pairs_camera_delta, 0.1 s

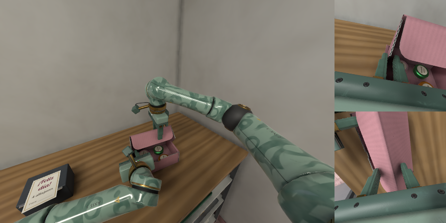R -44 98 512, -4 85 52, -43 -49 76, 47. L -146 184 479, -42 -9 90, 89 -21 40, 14. Base. Camera 484, 0 -90 -44

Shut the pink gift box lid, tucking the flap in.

R: position x=+1 y=+3 z=-1 rotation rx=-1.5 ry=+0.3 rz=-0.6 grip=-3 | L: position x=+11 y=+6 z=-26 rotation rx=-1.3 ry=+1.1 rz=+0.9 | base forward=+0 left=+0 turn_left=+0.0
